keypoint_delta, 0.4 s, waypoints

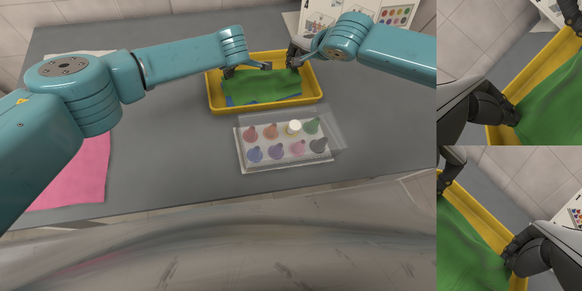R 219 477 468, -1 100 4, -14 -4 99, 0, tips 11 51 120, 22 51 124, 4 62 124. L 34 494 462, 0 100 5, 4 5 -100, 0, tips 11 -46 124, 21 -44 123, 3 -57 126. Base. Head -9 66. Camera 546, 0 91 41, 100 0 0

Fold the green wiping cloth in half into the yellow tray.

R500500500t507519490i498486493m501492497 L500503502500500500500500500t507473488i498512493m502511495 B500500500 E500500
